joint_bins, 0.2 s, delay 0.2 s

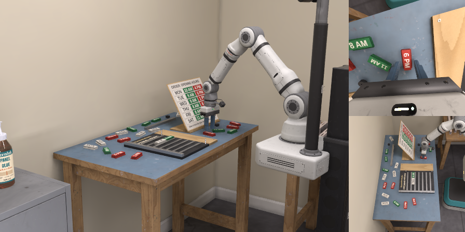R joints 4 39 105 0 36 -3, 592 -36 43, 1 0 -100, 1 100 0, 40. Torso joints 523. Base. Camera -816 1811 669, 65 -72 -24, -74 -67 0

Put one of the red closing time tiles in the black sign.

128 130 128 128 126 128 93 128 128 128 128
